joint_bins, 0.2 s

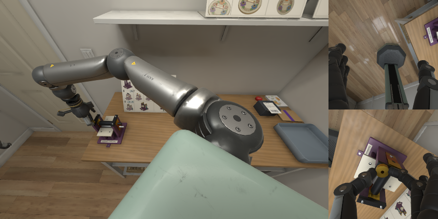R joints 98 10 -109 57 -79 14 160, 666 -116 180, 3 -2 -100, 92 -39 4, 19, tips 0 -20 145, 23 78 145, 0 16 146, -23 78 145. L joints 133 21 -130 84 -73 42 -125, 594 193 372, 0 0 -100, 0 -100 0, 126, tips 0 76 145, 23 -74 147, 0 -74 147, -23 -74 147. Torso joints 818. Base. Head -54 48. Camera 103 -63 703, 39 -54 -74, -81 -59 0

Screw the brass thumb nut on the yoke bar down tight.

131 128 121 131 132 134 131 8 128 123 130 128 128 128 128 135 131 128 128 128 128 128 128 128 128 128 128 255 128 128 128 128 128 128 128 128 128 128 128 128 127 128 128 128 128 128
